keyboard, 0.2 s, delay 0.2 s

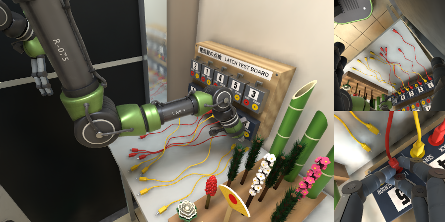R 277 474 558, 47 69 55, -29 -47 83, 0, tips 0 1 141, 12 19 147, -12 -5 142. L -346 256 571, 21 97 9, 21 -14 97, 126, tips 0 75 145, 12 -74 147, -12 -74 147. Base. Camera 1370, 0 56 83, 100 0 0

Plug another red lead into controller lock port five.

R> w1 thumb 0 -12 11 index 0 14 8 middle 0 9 6 L> d1
